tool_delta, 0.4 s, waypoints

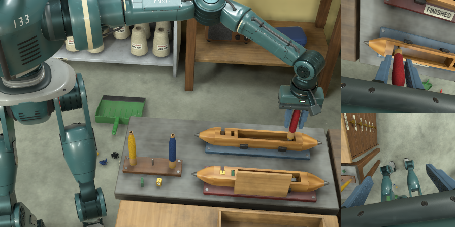R -426 761 668, 0 100 0, -98 0 -20, 110. L 348 981 941, 0 100 0, -100 0 8, 28. Base. Camera 1083, 0 71 71, 100 0 0

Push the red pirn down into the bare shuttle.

R500500500 L500501496500500500511 B500500500
